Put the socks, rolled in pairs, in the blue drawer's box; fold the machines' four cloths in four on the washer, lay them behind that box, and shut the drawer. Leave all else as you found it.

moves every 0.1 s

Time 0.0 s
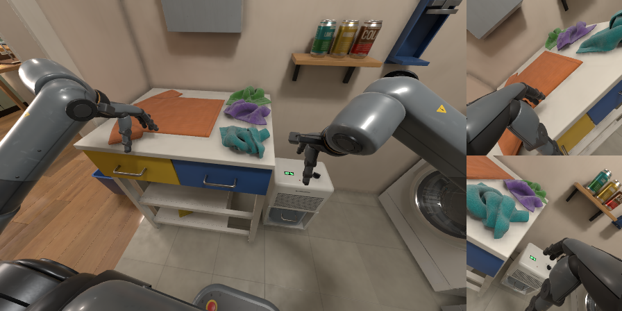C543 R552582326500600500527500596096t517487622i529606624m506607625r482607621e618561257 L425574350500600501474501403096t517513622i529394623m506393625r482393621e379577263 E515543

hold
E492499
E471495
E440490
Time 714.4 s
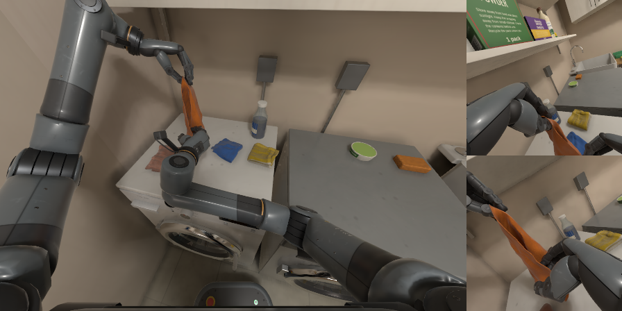C546 R460586358446534577581500558026t517526623i525568625m506568625r486568621e544605285 L464545372541591493418533454000t516462624i524448625m506449625r487453621e405563298 E500546

hold
hold
Rt500502500i500498500m500497500r500497500
Rt500504500i500495500m500495500r500495500
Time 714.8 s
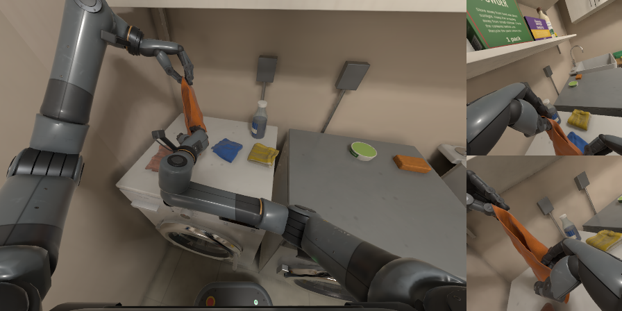C546 R459586358446534576581500558025t517526623i525567625m506568625r486568621e543604285 L464545372541591493418533454000t516462625i524448625m506449625r487453621e405563298 E500546

R501500500m500495500r500495500
Rt500504500i500495500m500495500r500495500
Rt500503500i500495500m500495500r500495500
Rt500503500i500495500m500495500r500495500
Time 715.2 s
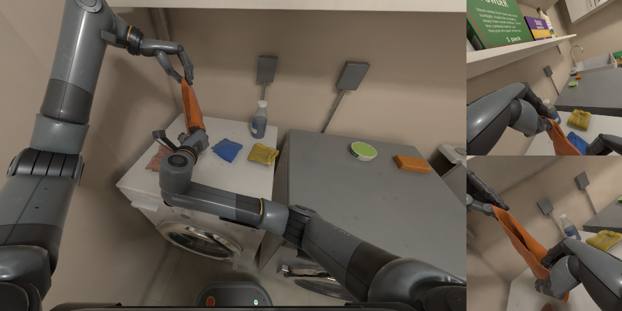C546 R460586358446535576581500558014t517531623i525561625m506561625r486562621e543604285 L464545372541591493418533454000t516462625i524448625m506449625r487453621e405563298 E500546

R500500500t500504500i500495500m500494500r500495500
Rt500504500i500495500m500494500r500495500
Rt500504500i500495500m500494500r500495500
Rt500504500i499495500m500494500r500494500
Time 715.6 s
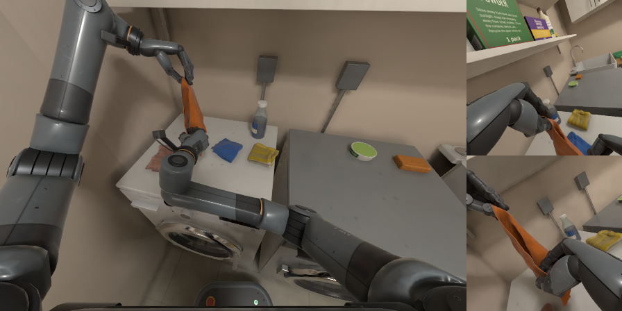C546 R460586358446535576581500558005t517534623i524556625m506555625r487556621e543604285 L464545372541591493418533454000t516462624i524448625m506449625r487453621e405563298 E500546

Rt500504500i499494500m500494500r500494500
Rt500504500i499494499m500494499r501494500
Rt500505500i500494499
Rt500506500m500497499
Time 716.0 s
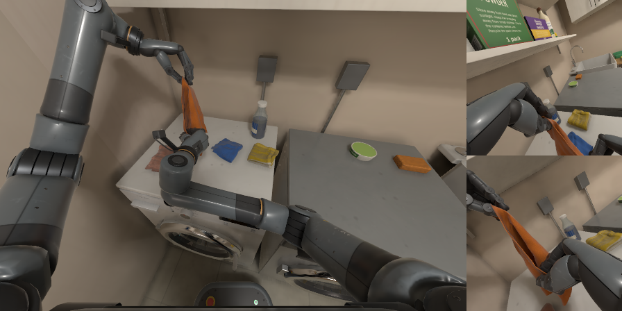C546 R460586358446535576581500558000t517536624i524551625m506549625r487549621e543604285 L464545372541591493418533454000t516462624i524448625m506449625r487453621e405563298 E500546

Rt500507498i500495499m500497499
Rt502518494i499489496m500494497
Rt503528488i499483493m500491495
Rt503529487i499482492m500491495
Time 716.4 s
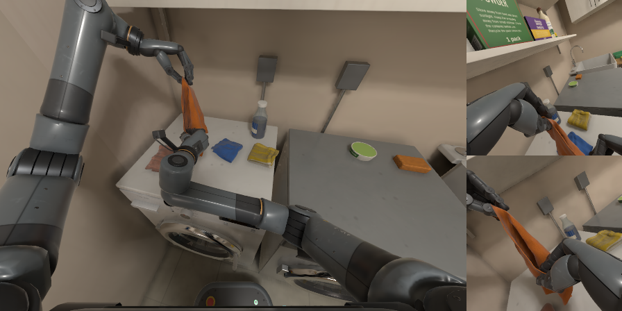C546 R459586358446535576581500558000t517538624i524550625m506548625r487548621e543604285 L464545372541591493418533454000t516462624i524448625m506449625r487453621e405563298 E500546

hold
hold
R501500500
hold
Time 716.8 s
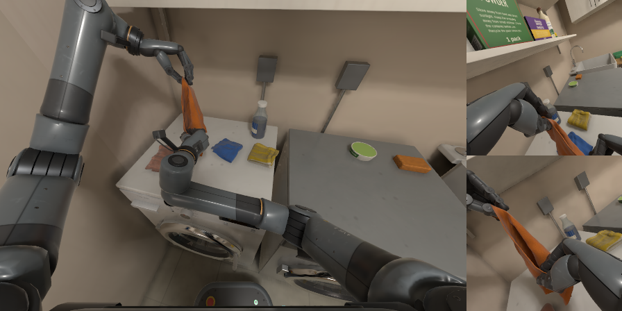C546 R460586358446535576581500558000t517539624i524550625m506548625r487548621e543604285 L464545372541591493418533454000t516462624i524448625m506449625r487453621e405563298 E500546

R501500500
R501500501
R501500501
R501500500
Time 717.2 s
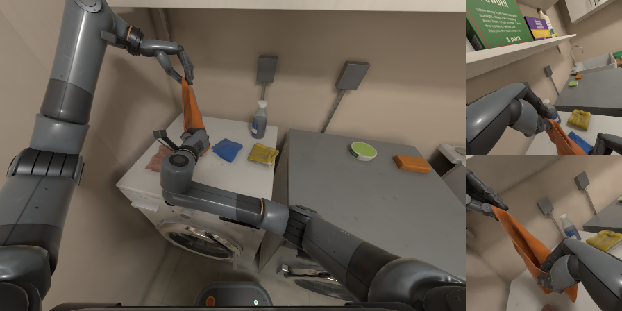C546 R460586359446535576581500558000t517539624i524550625m506548625r487548621e544604285 L464545372541591493418533454000t516462624i524448625m506449625r487453621e405563298 E500546

R501500500
hold
hold
hold
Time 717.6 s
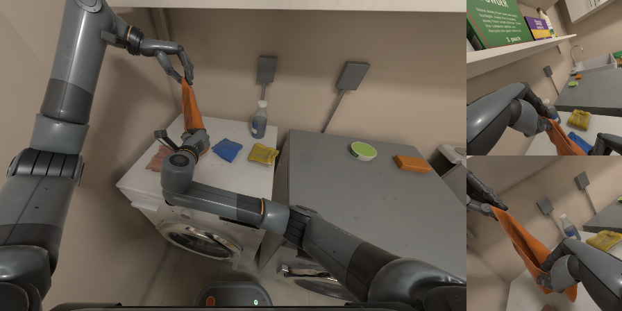C546 R460586359446535576581500558000t517539624i524550625m506548625r487548621e544605285 L464545372541591493418533454000t516462625i524448625m506449625r487453621e405563298 E500546

hold
hold
hold
R505498497499499498500 L500499498500498501500
R509497494498497495500e511499502 L500499496500497502500
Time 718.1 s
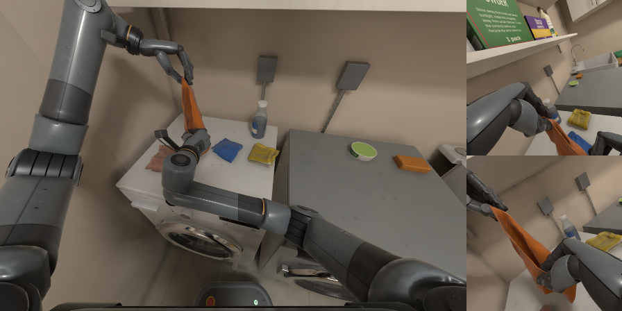C546 R462586358445537575581498559000t517539624i524550625m506548625r487548621e545605285 L464545372540591494418532452000t516462625i524448625m506449625r487453621e405563297 E500546

R512497493497496494500e515499503 L500498495500497502500
R513495493497496494500 L501498494500496502500
R515495493497495493500 L500498494500495502500
R515494492497495491500 L499498494500496503500
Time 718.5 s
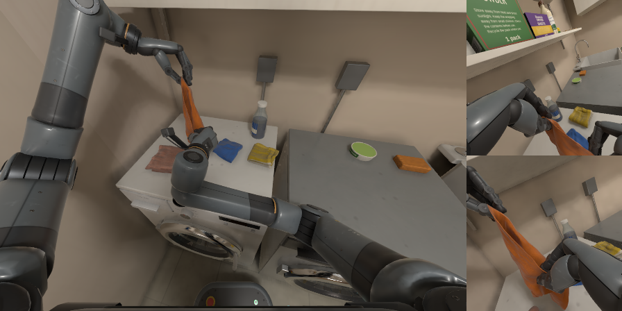C546 R468585355445546570576493565000t517539624i524550625m506548625r487548621e551605286 L463544370537593496420530447000t516462624i524448625m506449625r487453621e403564296 E500546

R516492491496495491500 L500497493500496503500
R517491491496494491500 L501498492500495503500
R518491491496493490500 L500498492500494503500
R518490491495494489500 L500498492500494503500
